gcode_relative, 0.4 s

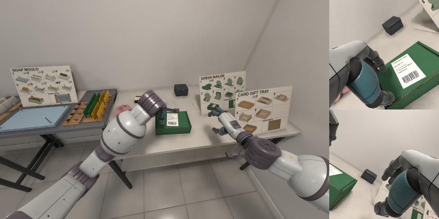R 646 -241 942, 65 18 -74, 71 21 67, 61, tips 21 17 153, 30 99 154, 6 99 155. L 683 49 928, 9 -4 -100, -100 0 -9, 58, tips 21 -19 153, 30 -98 154, 6 -98 154. Base. Head 4 42. Camera 216 5 1408, 74 5 -67, 7 -100 0

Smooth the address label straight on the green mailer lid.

T1 G91 G1 X0.0 Y0.0 Z0.0 A0.0 B0.0 C0.0 S61.4
T2 G91 G1 X-57.5 Y73.2 Z21.1 A0.8 B-6.3 C-3.9 S61.9
